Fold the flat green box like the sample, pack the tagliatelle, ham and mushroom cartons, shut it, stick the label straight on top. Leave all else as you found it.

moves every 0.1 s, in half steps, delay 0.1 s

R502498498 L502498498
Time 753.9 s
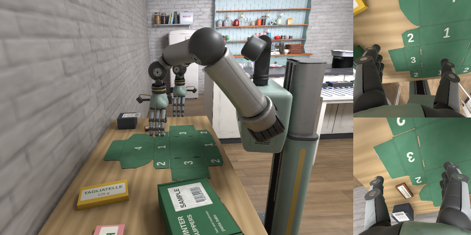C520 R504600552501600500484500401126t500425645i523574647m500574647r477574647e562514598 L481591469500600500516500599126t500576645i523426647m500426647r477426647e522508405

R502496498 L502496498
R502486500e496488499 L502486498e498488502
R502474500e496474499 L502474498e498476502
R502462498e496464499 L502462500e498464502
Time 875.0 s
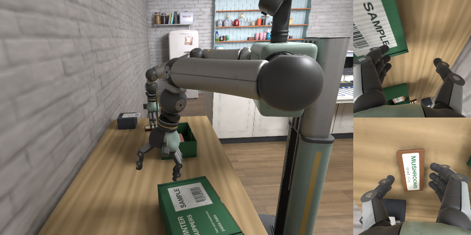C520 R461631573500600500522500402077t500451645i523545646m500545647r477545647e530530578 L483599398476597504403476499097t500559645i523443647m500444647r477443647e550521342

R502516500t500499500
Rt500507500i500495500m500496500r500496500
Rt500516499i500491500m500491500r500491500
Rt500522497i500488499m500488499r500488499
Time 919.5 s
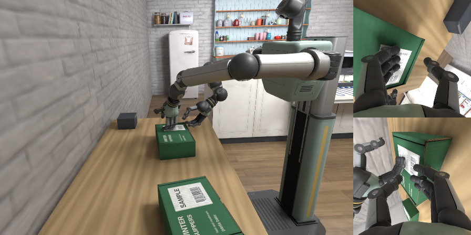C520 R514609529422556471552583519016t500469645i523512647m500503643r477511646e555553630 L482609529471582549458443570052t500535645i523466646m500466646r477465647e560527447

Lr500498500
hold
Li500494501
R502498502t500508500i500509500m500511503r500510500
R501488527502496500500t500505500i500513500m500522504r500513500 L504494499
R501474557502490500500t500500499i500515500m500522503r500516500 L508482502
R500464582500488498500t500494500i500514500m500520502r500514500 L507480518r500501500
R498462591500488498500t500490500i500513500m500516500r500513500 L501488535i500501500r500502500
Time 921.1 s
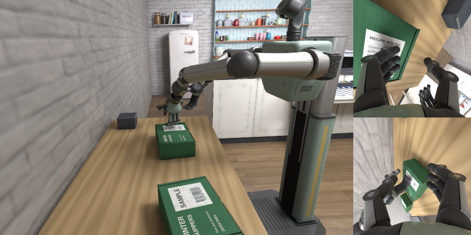C520 R509594572432559457550581531065t500458645i523541647m500541647r477541647e596534668 L490606536471582549458443570052t500536645i523466646m500466646r477465647e560526446

L538512505
L518520504500500500500
L504506501
L503482496
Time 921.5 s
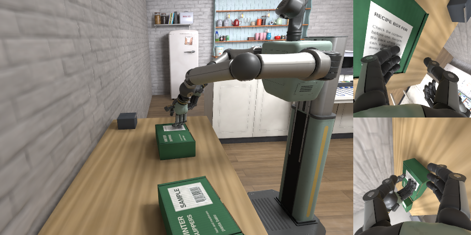C520 R509594572432559457550581531065t500458645i523541647m500541647r477541647e596534668 L494609537471582549458443570052t500536645i523466646m500466646r477465647e561527444

L509480467
L515492434
L512508439
L505520474
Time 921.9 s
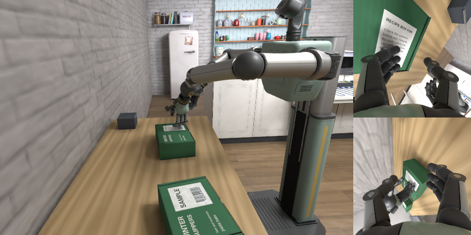C520 R509594572432559457550581531065t500458645i523541647m500541647r477541647e596534668 L496607528470582549458443570052t500536645i523466646m500466646r477465647e564526435

L502508498
L500482502e499482504
L465478493
L422488482
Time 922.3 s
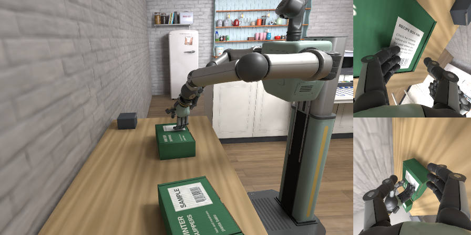C520 R509595572432559457550581531065t500458645i523541647m500541647r477541647e596534668 L495607527471582549458443570052t500536645i523466646m500466646r477465647e563525437

L432508484
L473522493
L498518498
hold
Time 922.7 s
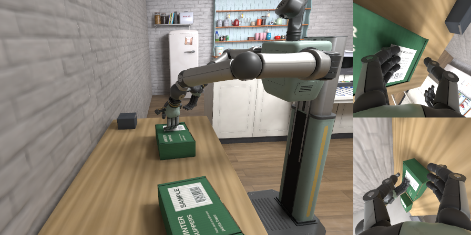C520 R509595572432559457550581531065t500458645i523541647m500541647r477541647e596534668 L483609525471582549458443570051t500536645i523467646m500467646r477466647e561527442

Lm500499500
Li500497501
L504500499t500501500m500498501
L510468492t500504500i500492501m500494501r500495500
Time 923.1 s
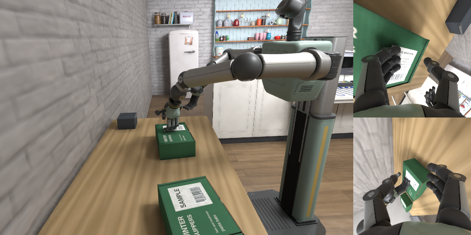C520 R509594572432559457550581531065t500458645i523541647m500541647r477541647e596534668 L484609525471582549458443570051t500536645i523467646m500466646r477466647e561527442

L518428481t500508500i500487500m500489500r500492500
L536424454t500511500i500489500m500489500r500490500
L556446423t500511500i500491500m500490500r500490500
L561462406i500495500m500494500
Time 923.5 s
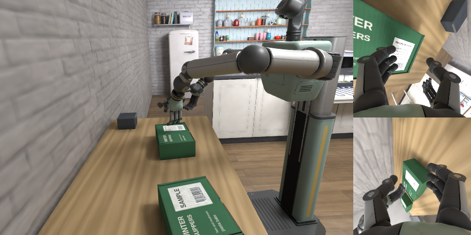C520 R509594572432559457550581531065t500458645i523541647m500541647r477541647e596534668 L493595512470582549458443570074t500546645i523454647m500454647r477455647e568519429

L561466406
L561466408
L563466409
L563466409
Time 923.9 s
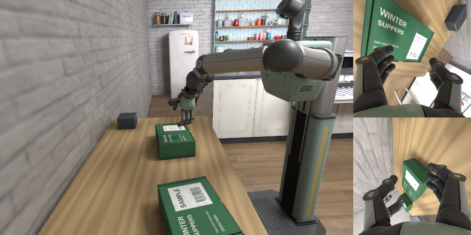C520 R509594572432559457550581531065t500458645i523541647m500541647r477541647e596534668 L506588492470582549458442570079t500549645i523452647m500452647r477453647e583516410

L561468410e576486436
L540480441
L515492476
hold
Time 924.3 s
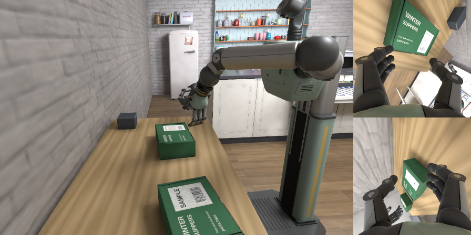C520 R509594572432559457550581531065t500458645i523541647m500541647r477541647e596534668 L513584481470582550458442570079t500549645i523452647m500452647r477453647e594514401

hold
hold
hold
L504496499
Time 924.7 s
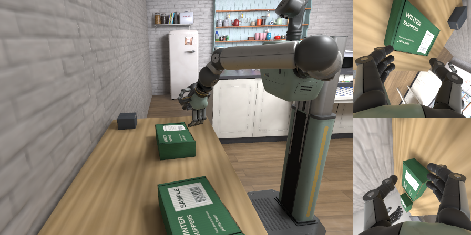C520 R509594572432559457550581531065t500458645i523541647m500541647r477541647e596534668 L512584482471582549458443570079t500549645i523452647m500452647r477453647e594514401

L504496499
hold
hold
hold
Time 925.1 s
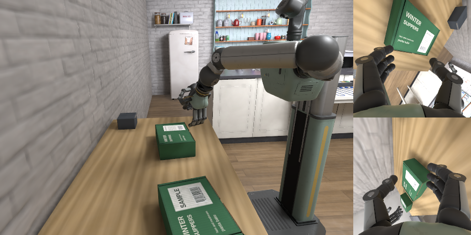C520 R509594572432559457550581531065t500458645i523541647m500541647r477541647e596534668 L513584482471582549458443570079t500549645i523452647m500452647r477453647e594514401

hold
hold
hold
hold
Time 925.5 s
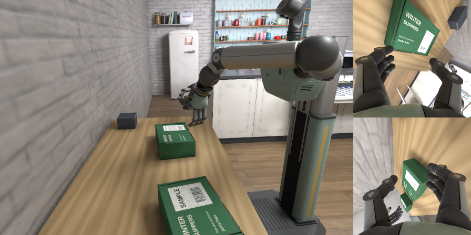C520 R509594572432559457550581531065t500458645i523541647m500541647r477541647e596534668 L513584482471582549458443570079t500549645i523452647m500452647r477453647e594514401

hold
hold
hold
hold
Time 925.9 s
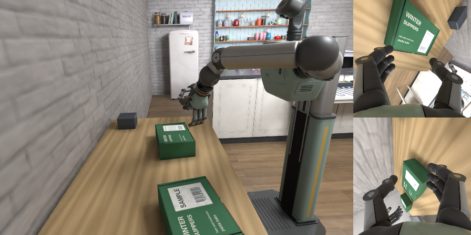C520 R509594572432559457550581531065t500458645i523541647m500541647r477541647e596534668 L513584482471582549458443570079t500549645i523452647m500452647r477453647e594514401

done
